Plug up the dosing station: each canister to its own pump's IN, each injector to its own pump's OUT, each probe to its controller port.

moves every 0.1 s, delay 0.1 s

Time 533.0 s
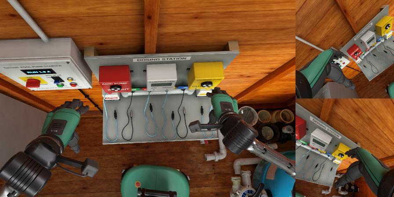C574 R555672288500600500512500599096t515488623i521606624m504606625r487607622l472604602e621656223 L457643271501600500488500401096t515512623i521394624m504394625r487393622l472396602e397629194

hold
B499498506
B497493521
B495488538
B493485547
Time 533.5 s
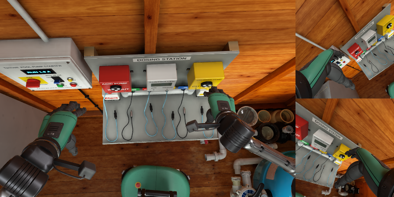C574 R552673289500600500508500600096t515488623i521606624m504606625r487607622l472604602e621656224 L454643269501600499491499400096t515512623i521394624m504394625r487393622l472396602e397629191

B493486543
B495490529
hold
hold
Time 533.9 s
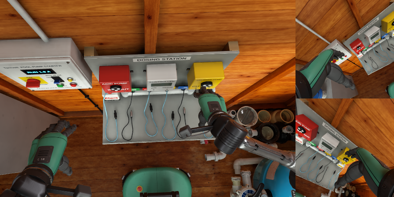C574 R546672288500600501498499600096t515488623i521606624m504606625r487607622l472604602e619656233 L451642257501600500502500400096t515512623i521394624m504394625r487393622l472396602e401629174

hold
hold
hold
hold
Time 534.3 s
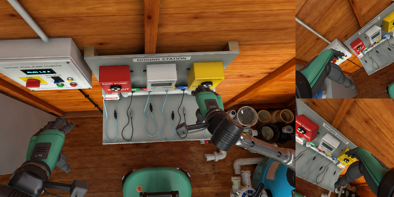C574 R544673290500600500498500600096t515488623i521606624m504606625r487607622l472604602e619656234 L449643259501600499502499400096t515512623i521394624m504394625r487393622l472396602e401629173

hold
hold
hold
hold
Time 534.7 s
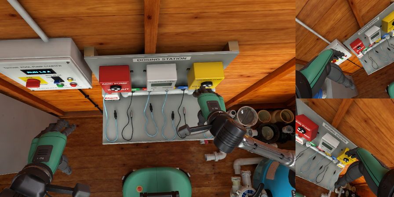C574 R546672289500600500498500600096t515488623i521606624m504606625r487607622l472604602e619656233 L450643258501600500502500400096t515512623i521394624m504394625r487393622l472396602e401629173

hold
Li499500500m500505500r500501500
L501499499i497500500m500529496r500518501l500505503
Li495500500m501554477r501547490l503533506
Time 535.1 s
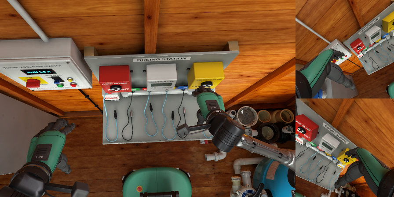C574 R545672289500600500498500600096t515488623i521606624m504606625r487607622l472604602e619656234 L450643259501600500502500400096t515512623i520394624m504403625r487397622l472396603e401629173

Li495500500m502553460r502563461l507560489
Lm502532455r502546449l507558460
Lm501511470r501519456l502531454
Lr501503479l501507471
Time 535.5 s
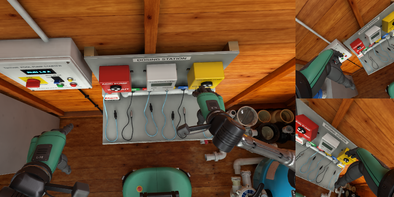C574 R545673289500600500498500600096t515488623i521606624m504606625r487607622l472604602e619656234 L450643259501600500502500400072t515512623i515395624m506455582r489459579l478461581e401629173

Lr501500494l500499489
Lr501500498l501500496
Ll500499497
Lr500500499l501499498
